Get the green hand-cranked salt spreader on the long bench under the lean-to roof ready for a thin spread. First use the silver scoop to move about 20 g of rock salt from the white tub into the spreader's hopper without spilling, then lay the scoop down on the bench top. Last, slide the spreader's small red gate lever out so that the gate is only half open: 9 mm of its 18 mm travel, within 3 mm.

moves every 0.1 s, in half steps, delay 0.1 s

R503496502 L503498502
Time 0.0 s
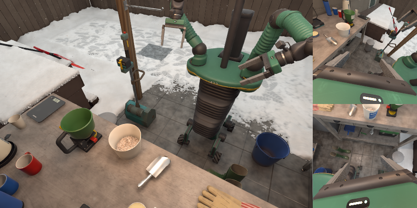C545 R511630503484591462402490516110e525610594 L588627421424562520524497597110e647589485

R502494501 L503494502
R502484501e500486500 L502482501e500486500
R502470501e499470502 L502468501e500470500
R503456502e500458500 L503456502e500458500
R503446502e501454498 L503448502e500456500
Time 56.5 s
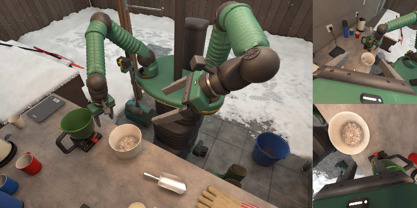C545 R423665386483598509431495428060e429571453 L495593342424562520524497597110e554555406

hold
hold
hold
hold
hold
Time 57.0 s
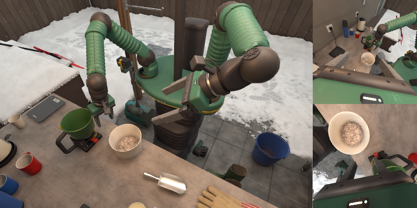C545 R423665386483598509431495428060e429571453 L495593342424562520524497597110e554555406

hold
hold
hold
hold
hold
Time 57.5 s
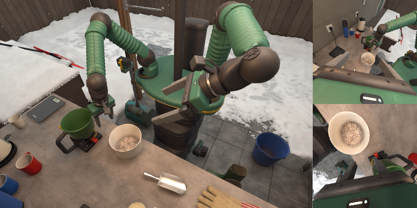C545 R423665386483598509431495428060e429571453 L495593342424562520524497597110e554555406

hold
hold
hold
hold
hold
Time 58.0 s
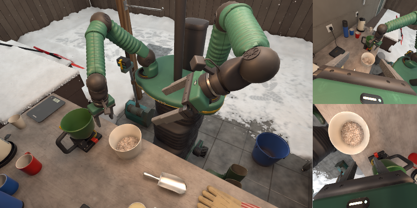C545 R423665386483598509431495428060e429571453 L495593342424562520524497597110e554555406

done
